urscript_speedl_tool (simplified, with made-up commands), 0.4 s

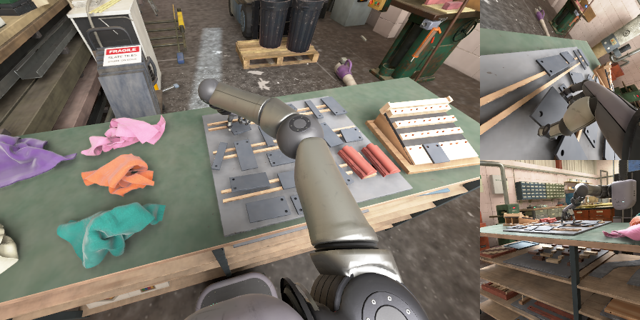R -2 474 523, 0 100 0, 91 0 42, 47, tips 12 -1 104, 13 79 105, 5 38 52, -9 35 47. Base. Head -14 53. Camera 1346, 0 80 61, 100 0 0

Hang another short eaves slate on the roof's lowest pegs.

speedl(in_tool([-0.024, -0.009, -0.043, 0.05, 0.00, -0.66]), a=5)
rq_move(154)
set_thumb([0.000, 0.000, 0.000])
set_index([0.000, 0.000, 0.000])
set_middle([0.000, 0.000, 0.000])
set_ring([0.000, 0.000, 0.000])
set_base([0.000, 0.000, 0.000])
set_head([0.00, 0.00])
